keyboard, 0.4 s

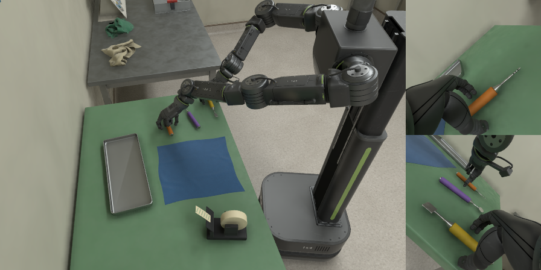R 19 898 1136, -7 100 -2, -97 -7 -25, 52, tips 12 7 104, 20 71 105, 5 72 105, -9 33 55, -18 33 51. L -162 898 975, -6 100 -2, 93 7 35, 51, tips 13 -8 104, 20 -72 106, 5 -72 105, -8 -34 55, -18 -33 50. Base. Camera 912, -1 70 71, 100 2 0

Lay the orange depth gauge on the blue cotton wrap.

R> r6 x11 thumb 0 4 0 index 0 -5 0 middle 0 -5 0 L> a1 r6 s1 x10 thumb 0 -7 0 index 0 4 0 middle 0 5 0
